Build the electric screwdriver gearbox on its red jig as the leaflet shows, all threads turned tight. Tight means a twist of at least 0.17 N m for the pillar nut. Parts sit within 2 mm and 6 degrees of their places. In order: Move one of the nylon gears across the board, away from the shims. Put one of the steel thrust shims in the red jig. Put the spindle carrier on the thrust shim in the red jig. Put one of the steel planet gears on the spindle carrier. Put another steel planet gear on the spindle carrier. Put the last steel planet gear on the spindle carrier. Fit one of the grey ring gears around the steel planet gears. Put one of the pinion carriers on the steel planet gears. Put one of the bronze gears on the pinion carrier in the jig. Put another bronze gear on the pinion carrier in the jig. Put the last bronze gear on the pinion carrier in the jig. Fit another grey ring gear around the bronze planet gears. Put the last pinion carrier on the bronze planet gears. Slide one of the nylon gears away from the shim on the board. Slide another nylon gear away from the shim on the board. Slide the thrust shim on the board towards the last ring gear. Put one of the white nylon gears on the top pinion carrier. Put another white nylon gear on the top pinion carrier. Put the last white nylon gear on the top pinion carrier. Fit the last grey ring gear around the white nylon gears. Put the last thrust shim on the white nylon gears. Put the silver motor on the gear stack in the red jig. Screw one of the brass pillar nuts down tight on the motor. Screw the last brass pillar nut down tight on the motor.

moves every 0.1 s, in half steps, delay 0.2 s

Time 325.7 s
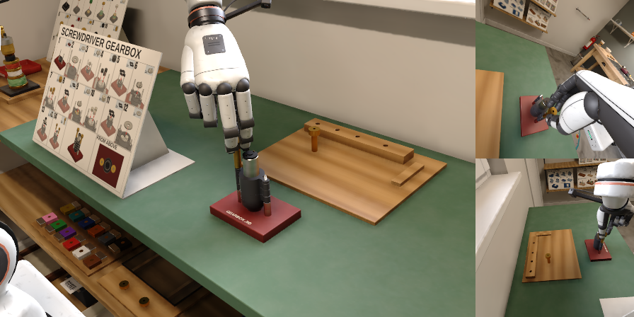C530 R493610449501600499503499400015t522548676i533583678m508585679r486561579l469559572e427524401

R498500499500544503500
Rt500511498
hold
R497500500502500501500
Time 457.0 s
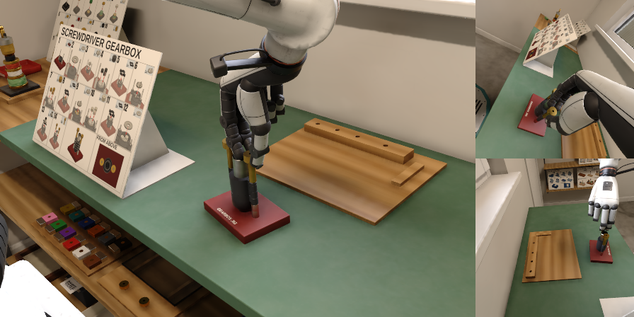C530 R499611435499600501457499590019t522546677i534585678m509587678r486557593l470555585e424518377

Rt500507498i499497499m499495498r500500498l500500498
Rt500508497i499497498r500500496l501500496
R500500500500504500500m500495498r500500496
R498500499500530500500t501508498i499495498m500494498r500500496l501501496
R498498499500558500500i499495499r500500496l501501496
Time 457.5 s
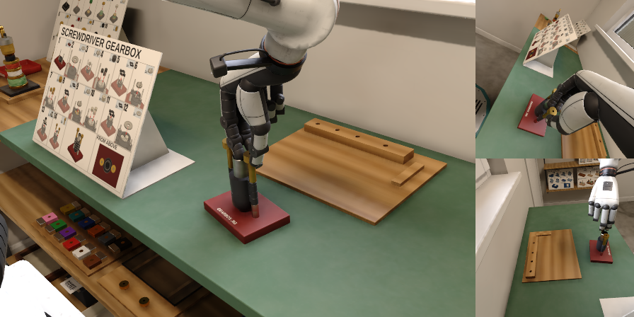C530 R499611435499600501457499590017t521547676i534584678m508586678r486557592l470556583e424518377

R497498498500574500500t501509498r500501496
R497498498500580497500t501511497i499494498r500501496l500501497
R497498498500576497500t501512497m500493497r500501496l500501497
R498498499500570497500r500501496l500501497
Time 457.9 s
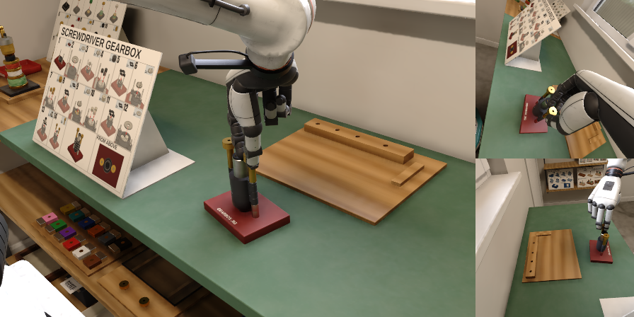C530 R499611435498600501493499600016t521547676i534584678m509585678r486557586l470557578e414516374

R498498499500564497500r499501497l500501497
R497498500501556496500r499502498
R497498500498550496500
R498498499497544498500i498494498r500502498l500501499
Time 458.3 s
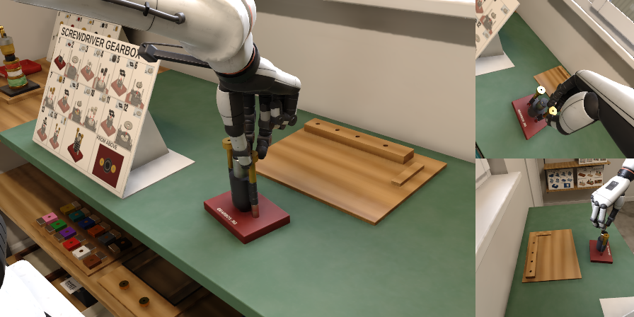C530 R499611435498600501539500592015t521548676i534584678m509585678r486558582l470558574e398516369

R498498499500542497500
R497498500500542497500
R497498500498540499500
R500500500498538499500
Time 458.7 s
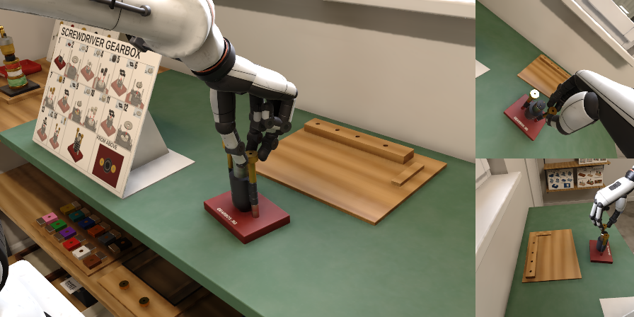C530 R499611435499600501573500569015t522548676i534584678m509585678r486561579l469559572e390517364

R500500500498538499500
R497498500498538499500
R499498502498544499500
R499500502497548500500
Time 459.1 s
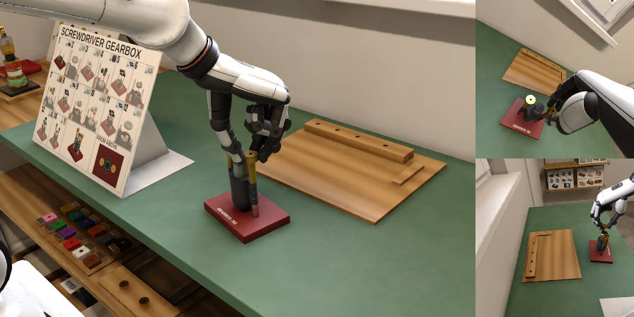C530 R498611435500600501590500544015t521548676i534584678m509585678r486561579l469559572e389518360

R499500502497554500500
R499498502496564499500
R499498502496572499500
R502498501497584500500
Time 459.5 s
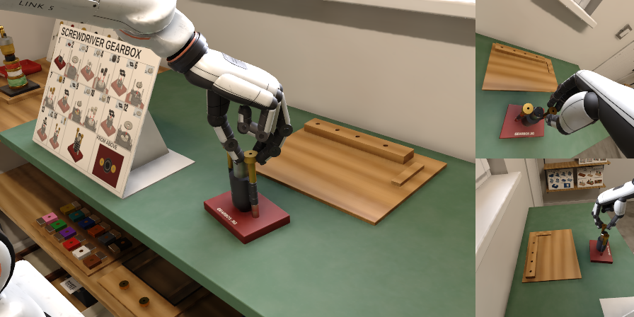C530 R498611436500600501600500509015t521548676i534584678m509585678r486561579l469559572e393517360

R502498501497594500500
R502498501496602502500
R502498501496604502500
R502498501496600502500
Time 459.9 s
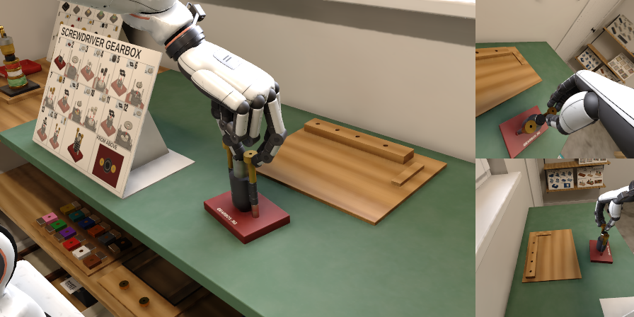C530 R499611436501600501591500459015t521548676i534584678m509585678r486561579l469559572e405516371

R503498500498602503500
R503498500499600504500
R503500500499602504500
R501500498499592502500
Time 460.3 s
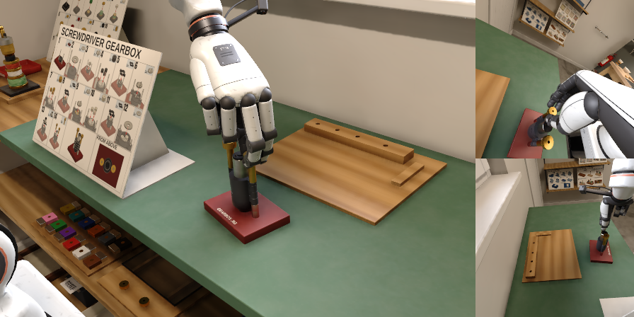C530 R499610436501600500527499404016t521548677i533584678m509585678r486561579l469559572e421519390

R501500498500582503500
R501500498500552503500
R500500500500520503500
hold
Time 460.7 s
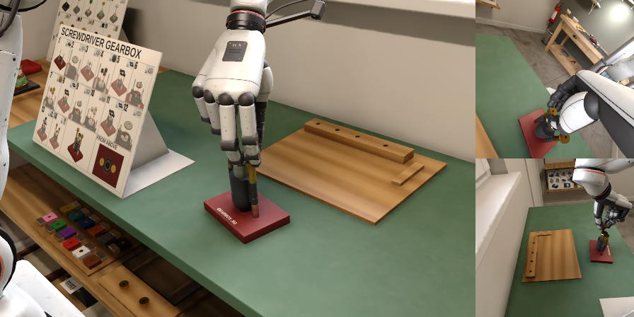C530 R499611436501600499465499406015t521548676i533584678m509585678r486561579l469559572e435526400

hold
Rt501508498i499496499m500495498
R500498500502500501500t500502500i500499500m500499500
Rt500499500i500501500m500501500
Rt500498500i500501500m500501500
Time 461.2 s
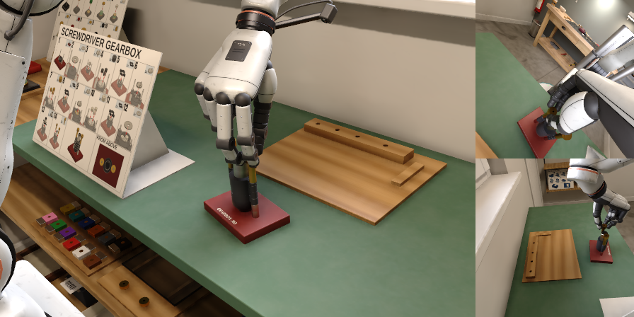C530 R499611436500600499451499413016t521548676i533584678m509586678r486561579l469559572e437527400

R498500499t500498500i500502500m500502500
Rt500497500i500502500
Rt500494500i500507500m500506499r500499502l500499502
Rt501494500r500495505l501496504
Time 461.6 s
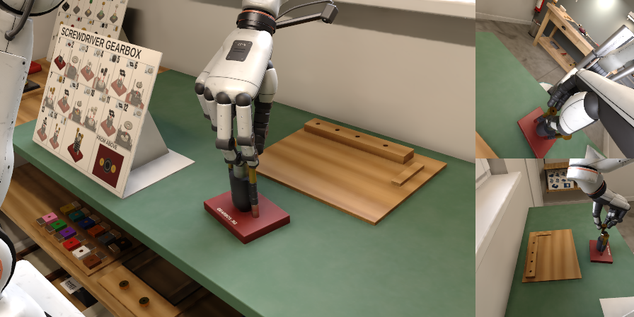C530 R499611436499600499451499413021t520546677i534587678m509589679r486561579l469559572e437527400

Rr500497509l500498506
Rr500499505l501499504
Rr500500503l501499508
R500496497r500500503l501499506
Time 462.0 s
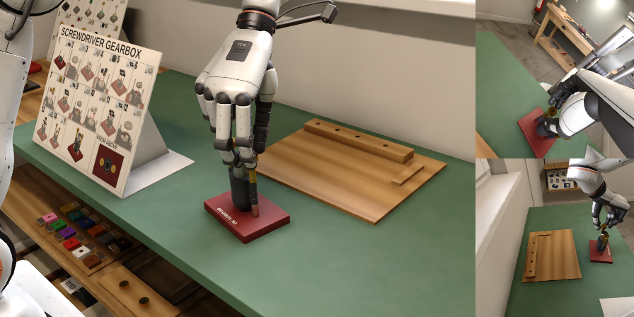C530 R499611436499600499451499413033t521540677i534593678m509594678r486557586l469557577e437527400

R500492497
R498490499r500500503l501500502
R498490499500492500500r500500503
R498494499500464500500r500500503
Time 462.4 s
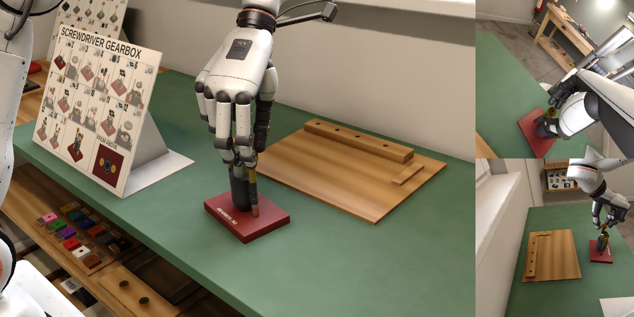C530 R500610436499600499451499413033t521539677i534593678m509594678r486557590l469556584e437527400

R498498499500436500500
R496498499500414500500
R496496499500402500500r500500501
R496494499501398498500
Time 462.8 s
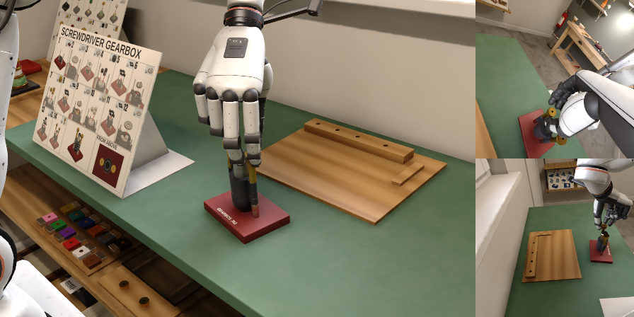C530 R500609436499600499482499402033t521539677i534593678m509594678r486557593l470555585e432525399

R497496498501398498500
R495496496501398498500
R495496496503398500500
R495498496503400500500
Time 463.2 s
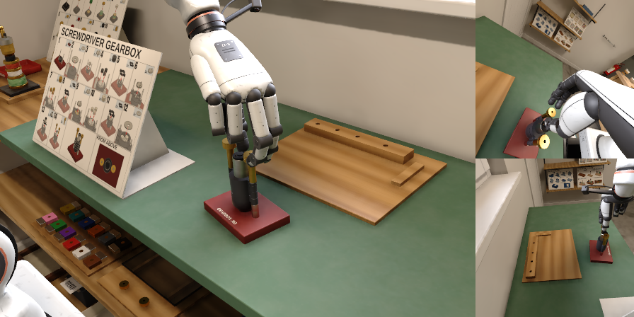C530 R499609436499600498556499417033t521539677i534593678m509594678r486557594l470555585e417518387

R497498498504404498500
R497498498504416498500
R498498496504424498500
R499498494504432498500
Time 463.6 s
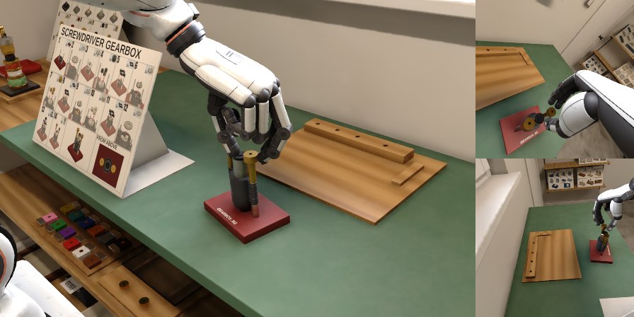C530 R498609436499600499597500476033t521539677i534593678m509594678r486557594l470555585e402516367

R501496496504446498500
R501496498504456498500
R500498497503458500500
R501498496503458500500
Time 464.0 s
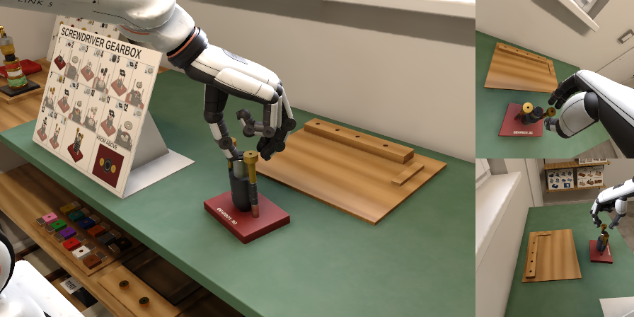C530 R498609436500600499597500523033t521539677i534593678m509594678r486557594l470555585e392517360

R502498497503460500500
R502500497503460500500
R502500497503460500500
R501500498503460502500
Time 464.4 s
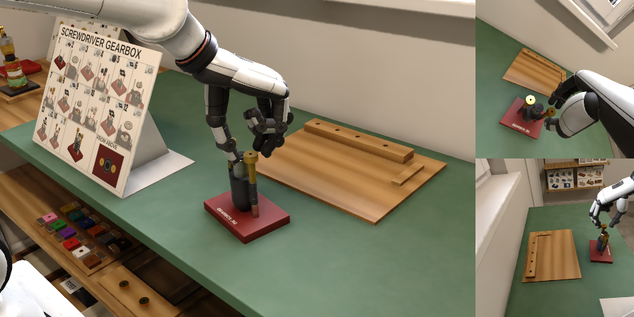C530 R498609435500600499587500549033t521539677i534593678m509594678r486557594l470555585e389518360

R501498498503460502500
R501498498502460501500
R500500497502456501500
R501500498503450502500
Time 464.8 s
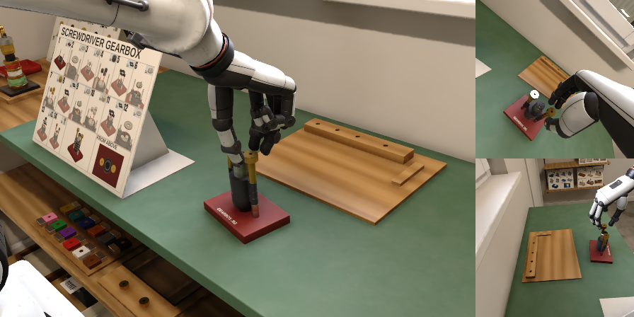C530 R498609435501600500565500576033t521539677i534593678m509594678r486557594l470555585e390517364

R504500498503446502500
R504500498502442501500
R501502498502436501500
R501502498500426503500
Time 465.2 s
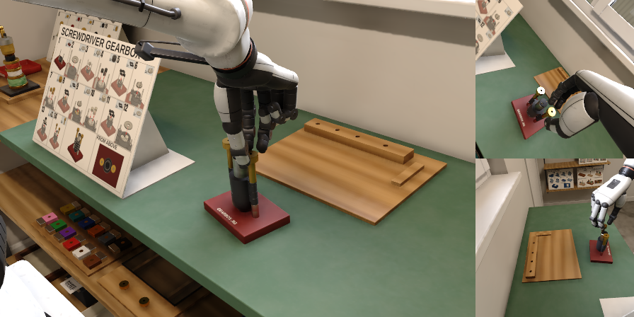C530 R499609435501600500537499593033t521539677i534593678m509594678r486557594l470555585e398516369

R503504500500420503500
R503504500502426504500
R501502498499440504500
R501500498499468504500
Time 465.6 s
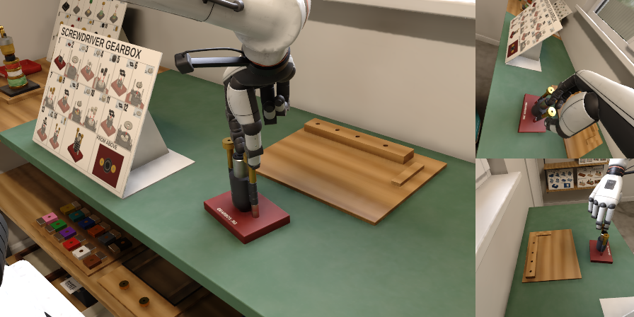C530 R499609435502600501484499599033t521539677i534593678m509594678r486557594l470555585e414516374

hold
hold
R498500499
hold
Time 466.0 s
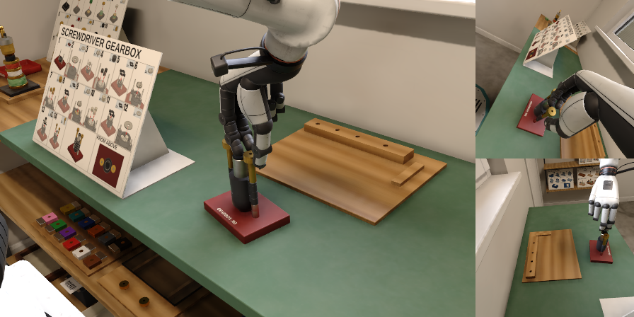C530 R499610435500600502457499590033t521539677i534593678m509594678r486557594l470555585e424518377

hold
R498500499
R498502499t500502500i500498500m500498500
R498502499t500505500i500494500m500495500
Rt500505500m500495500
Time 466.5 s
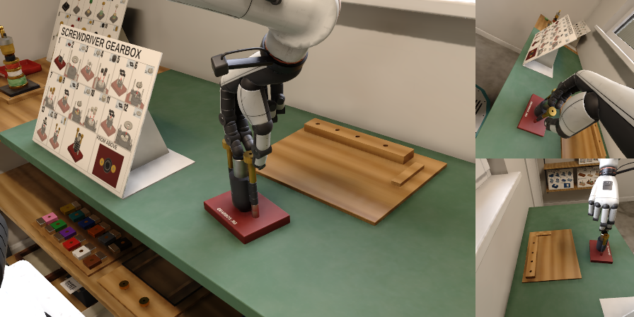C530 R499610435499600501457499590033t521539677i534593678m509594678r486557594l470555585e424518377

R498500499t500505500i500494500m500495500
Rt500504500i500494500m500495500
Rt500504500i500494500m500495500
Rt500504500i500499500m500500499
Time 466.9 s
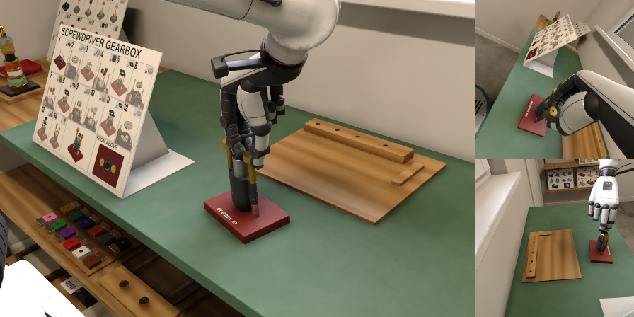C530 R499611435499600501457499590022t521545677i534587678m509589678r486557594l470555585e424518377

Rt500503499i499497499m500498499
Rt501508497i499495498m500496498r500501497l500501497
Rt501510497i499493498m500494498r500500496l501500496
R498498499500502500500t500508498i499494498m500495498r500500496l501501496
R498498499500524500500t500507498r500500496l501501496
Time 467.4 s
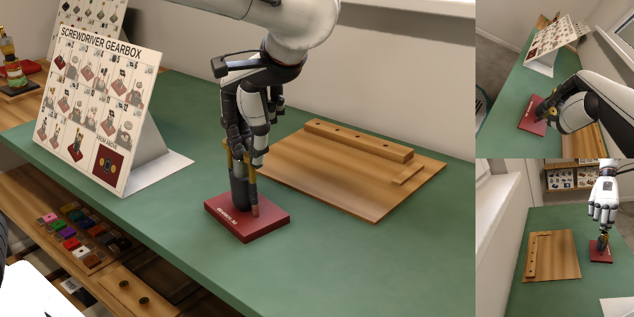C530 R499611435499600501457499590017t522547677i534584679m509587678r486557593l470556584e424518377

R498498499498554499500i499495498r500500496l501501496
R497498498498572499500t501509497r500501496l500501497
R497498498500580497500t502510497i498495498m500495498r499501496l500501497
R498496499500578497500t502511497i498494498m500494498r499501496l500501497
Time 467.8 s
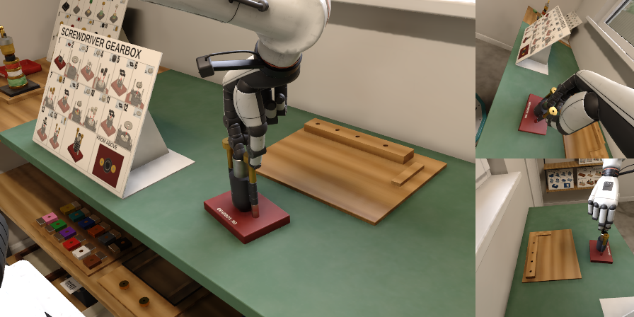C530 R499611435499600501469499595016t521547676i534583678m509586678r486557588l470557579e419517375

R498496499500570497500r499501496l500501497
R498498499501564496500r500501497l500501497
R498498499501558496500t502510497m499494498r500502498
R498498499498552496500
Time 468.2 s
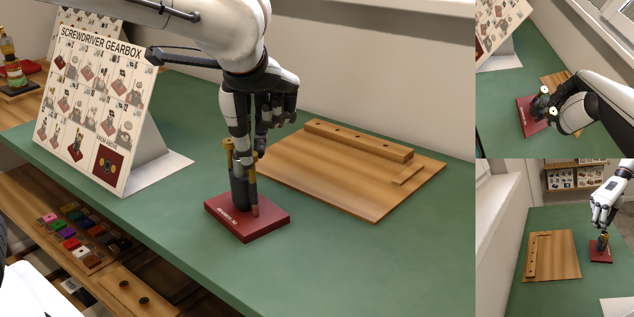C530 R499611435498600500532500595015t521548676i534583678m509586678r486558582l469558575e402516370

R500498500498548496500r499502499
R500498500500542497500
R498498499500540497500
R498498499498540499500
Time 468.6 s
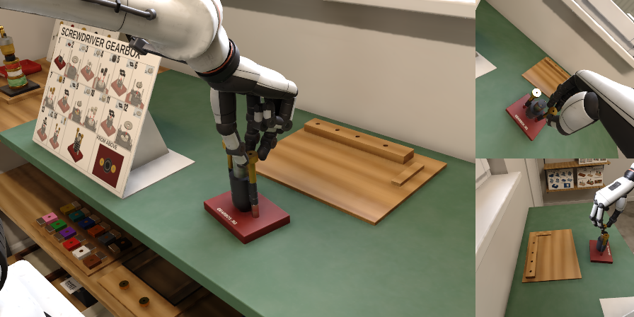C530 R498611435499600501567500575015t521548676i534583678m508586678r486560580l469559573e391517365

R500498500498540499500
R500498500498538499500
R500498500498538499500
R500498500498542499500
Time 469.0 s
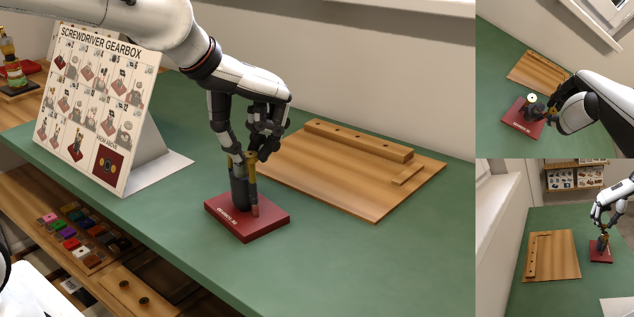C530 R498611435500600501584500554015t521548676i534583678m508586678r485560580l469559573e389518361

R498498499497548500500
R500498500497550500500
R500498500498560499500
R500498500498572499500
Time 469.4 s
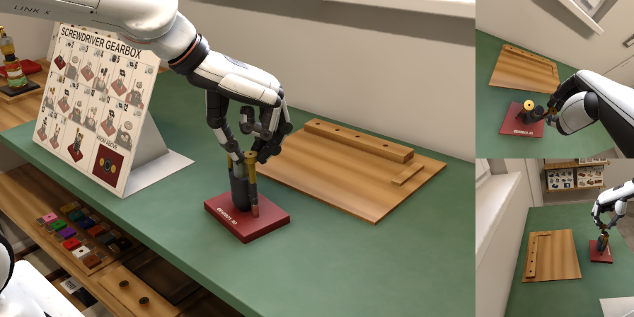C530 R498611436500600501598499521015t521548676i534584678m508586678r485560580l469559573e391518359

R500498500497582500500
R500496500496592502500
R502496501498598503500
R503498500499600502500
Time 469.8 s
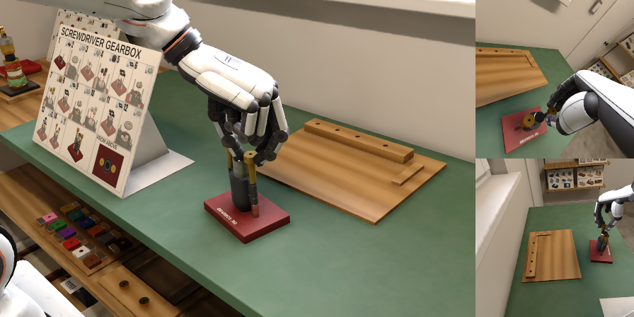C530 R498611436501600501597499477015t522548676i534584678m508586678r485560580l469559573e401516366

R501498498498602503500
R501498498498604503500
R503500500498604503500
R501500498499600504500
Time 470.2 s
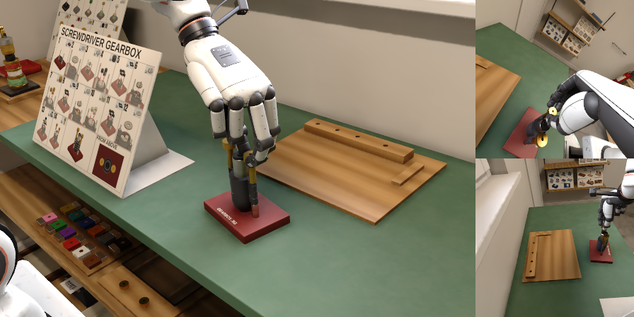C530 R499610436502600500549499413015t522548676i534584678m508585678r485560580l469559573e416517385

R501500498499596504500
R500500497500582503500
R500500497500560503500
hold
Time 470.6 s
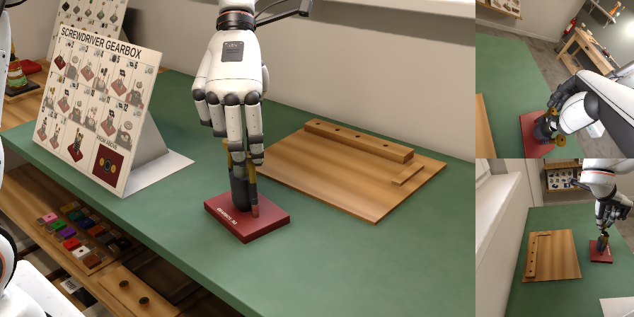C530 R499610436501600498475499403015t522548676i534584678m508586678r485560580l469559573e432524399

R498500499502506501500
R498500499502500501500t500508498i499494498m500496498r500501499l500500499
Rt500509498m500495498
Rt500510498i499493498
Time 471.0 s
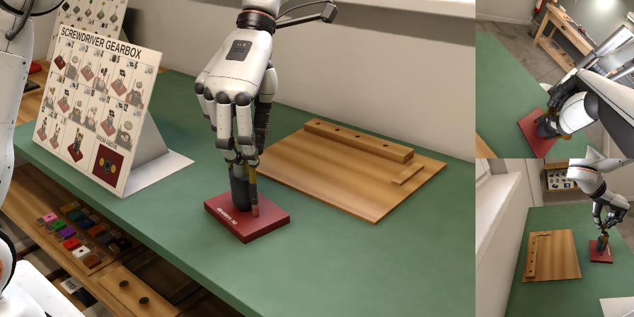C530 R499611436500600498450498413015t522548676i534583678m508585678r485560580l469559573e437527400

Rt500505499i499497499m500497499
Rt500500499i499500500m500500501r500499500l500500501
Rt500499500i500501500m500501500
Rt500498500i500502500m500502500
Rt500498500i500502500m500502499l501500500
R498498499t500497500i500503500m500503500
Rt500494500i499509500m500506500r500499505l502498503
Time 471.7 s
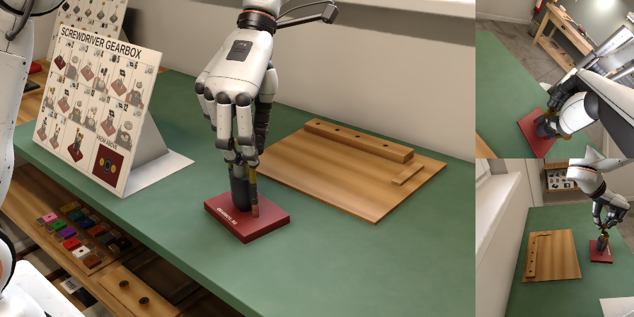C530 R499611436499600499450499413018t522546676i534585678m508587678r486560580l468559573e437527400

Ri499509499r500498505l501499503
Ri500505500r500496506l501498508
Rr500499508l500499505
Ri500499500m501500500r500500506l500499503
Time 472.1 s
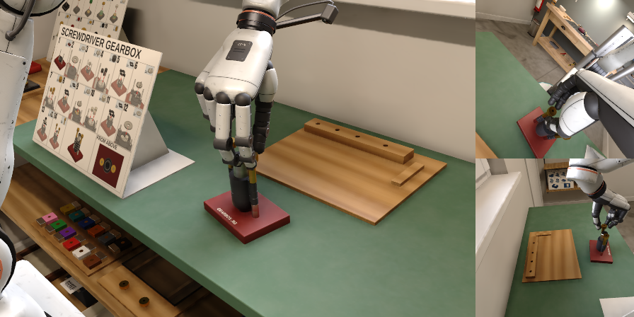C530 R499611436499600499450498413031t521541676i533593678m508593678r486559583l469558575e437527401

R500494497r500501505l500500502
R500492497r500500503l501500502
R498490499r500500503l501500502
R498492499500484500500l501500502
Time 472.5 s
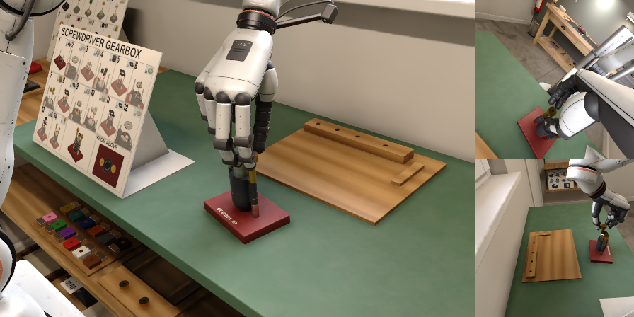C530 R499610436499600499450498413033t521540676i534594678m509593678r486557591l469556580e437527400

R498496499500456500500l500500502
R497498498500428500500l500499502
R496496499501408498500
R496494499501402498500
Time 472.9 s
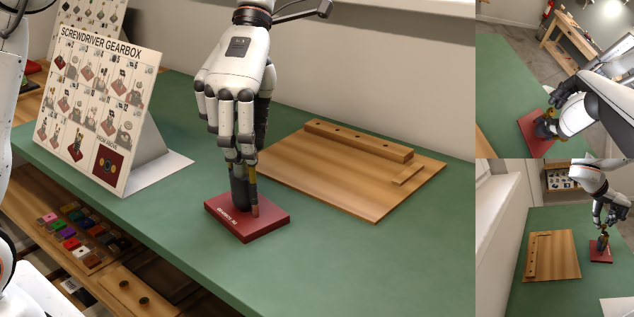C530 R499609436499600499458499409033t521540676i533594678m509593678r486557594l470556583e434526400

R496496499501400498500
R497496498501398498500l501500500
R495496496501398498500
R495498496501402498500
